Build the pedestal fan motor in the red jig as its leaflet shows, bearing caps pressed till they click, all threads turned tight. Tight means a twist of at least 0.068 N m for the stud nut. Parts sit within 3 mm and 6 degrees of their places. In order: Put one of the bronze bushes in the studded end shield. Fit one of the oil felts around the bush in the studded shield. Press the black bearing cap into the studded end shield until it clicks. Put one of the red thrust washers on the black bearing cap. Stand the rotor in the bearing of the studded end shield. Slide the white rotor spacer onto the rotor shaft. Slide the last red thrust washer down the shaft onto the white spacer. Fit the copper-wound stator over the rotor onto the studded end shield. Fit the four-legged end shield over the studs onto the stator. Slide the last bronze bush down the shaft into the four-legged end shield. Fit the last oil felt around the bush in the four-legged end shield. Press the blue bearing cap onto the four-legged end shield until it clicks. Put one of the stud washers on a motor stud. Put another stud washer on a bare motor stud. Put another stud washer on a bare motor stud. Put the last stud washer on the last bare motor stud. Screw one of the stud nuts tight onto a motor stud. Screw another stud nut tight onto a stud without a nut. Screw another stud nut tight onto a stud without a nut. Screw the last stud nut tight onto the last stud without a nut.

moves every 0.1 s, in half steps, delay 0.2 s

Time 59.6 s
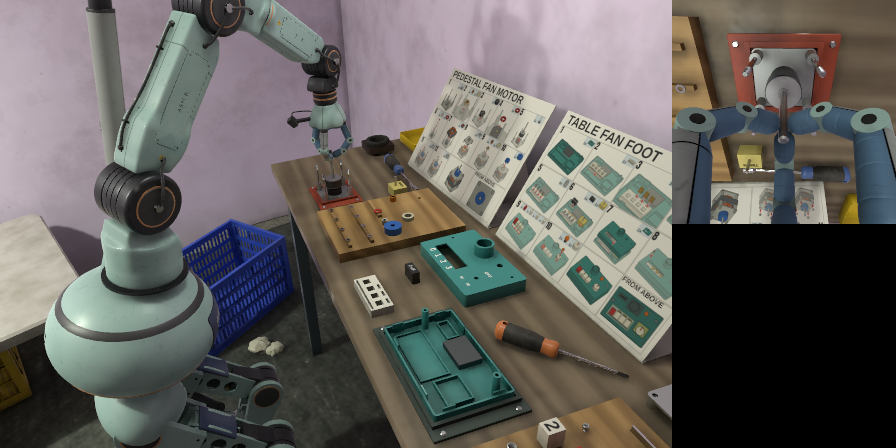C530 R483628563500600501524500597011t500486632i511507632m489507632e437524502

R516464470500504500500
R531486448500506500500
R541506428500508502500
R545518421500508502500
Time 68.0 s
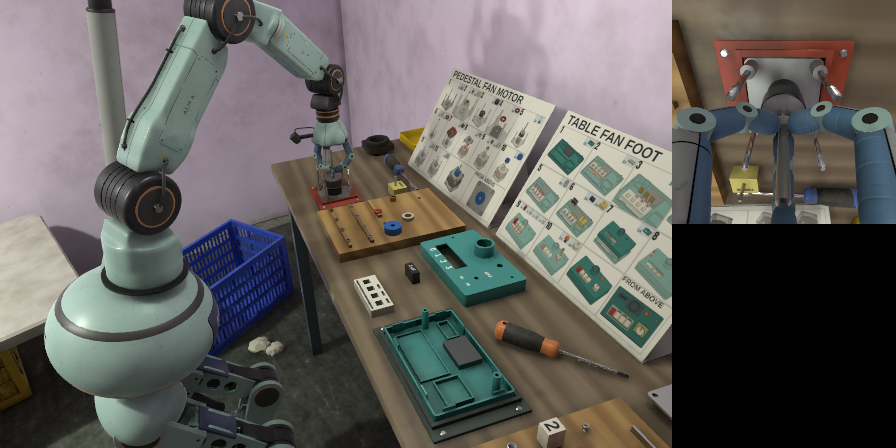C530 R483641563498600500524501597009t500488632i511506631m489506632e441529507

R500502500
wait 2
Rt500502499i497498499m503498498
R500500500t500501500i499500500m501500500
R500498500t500498500i502501500m498501500
R500496500t500496500i504502500m496502500
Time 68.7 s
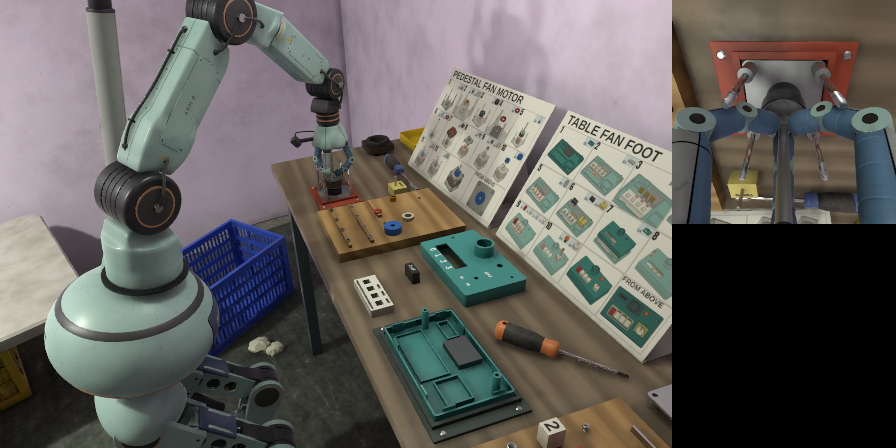C530 R483642563498600500524500597010t500487632i511506632m489506632e442529507

R500484500t500496499
R500466500t500497500m497502500
R500442500t500498500i502501500
R500424500t500495501i504503501m495503501
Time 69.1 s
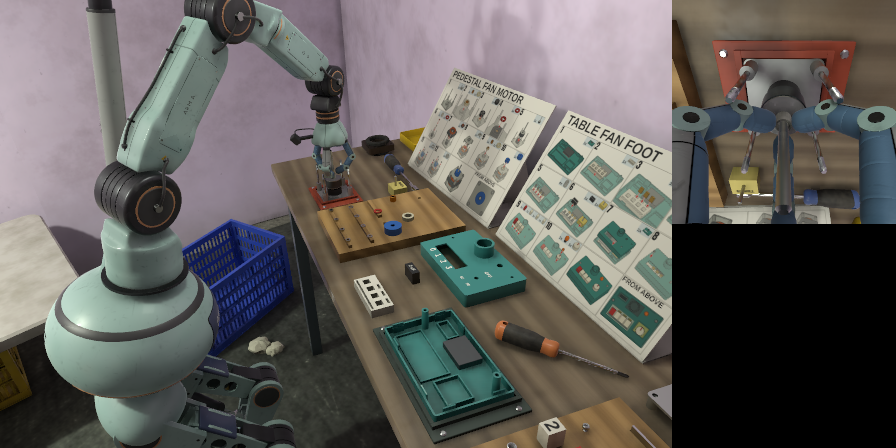C530 R483640563498600500524500597017t500483632i514508632m486508632e441528506

R500420500
R504428496498496500500i503502500
R514454478498490500500i502501500
R529480456500486500500t500499500
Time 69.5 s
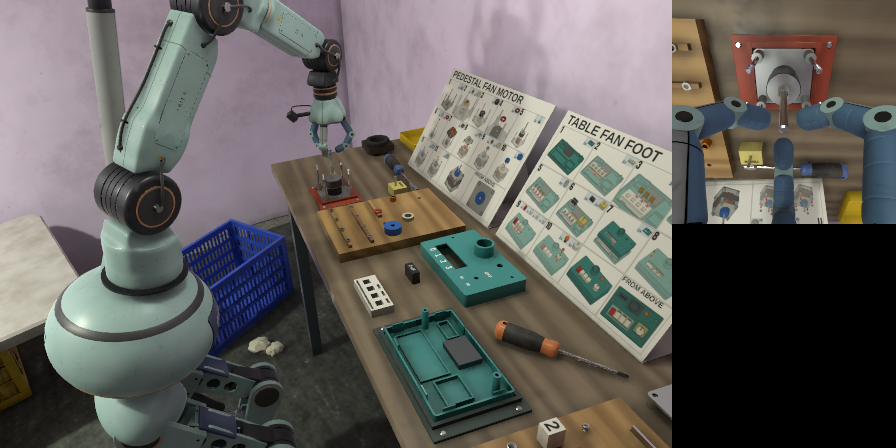C530 R483624563498600500523500597026t500479632i518511633m481510633e437523502

R543504436500480502500
R549520427500476500500
R553532421500474500500
R553538419500472500500
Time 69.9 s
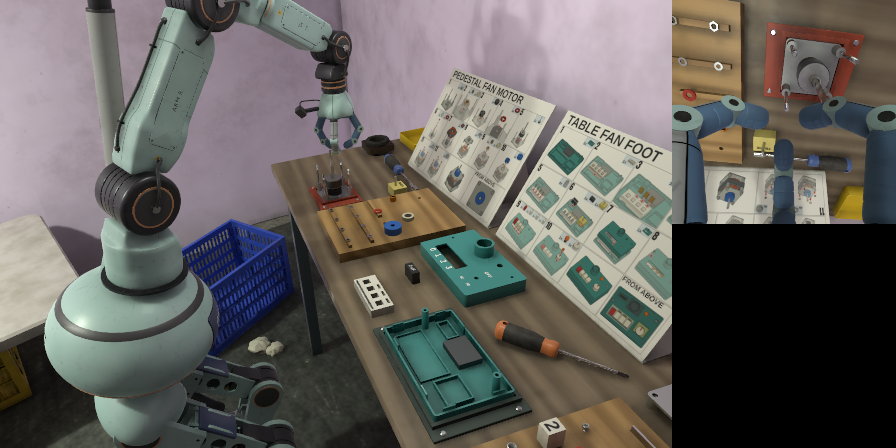C530 R492622550498600500508500600029t500478632i519511633m480511633e438521495

R553542419498472498500
R549542425498474498500
R545542433500476498500
R539540440500478498500
